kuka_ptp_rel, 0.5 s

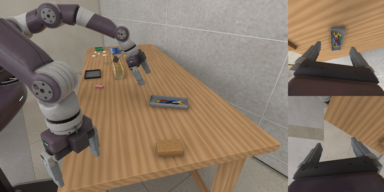R joints 18 13 34 86 0 47 28, 440 -311 128, 0 0 -100, 71 70 0, 94. L joints -5 45 14 53 0 42 -24, 686 134 161, 43 -4 -90, 45 88 17, 93. Torso joints 630. Camera 555 -620 480, 14 86 -49, 99 -17 -1

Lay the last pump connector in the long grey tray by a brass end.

R: PTP_REL {A1 0.02, A2 -0.06, A3 0.02, A4 0.07, A5 0.01, A6 -0.04, A7 -0.02}
L: PTP_REL {A1 0.01, A2 -1.78, A3 0.50, A4 1.55, A5 0.00, A6 -0.28, A7 -0.01}
L: GRIP(94.0)
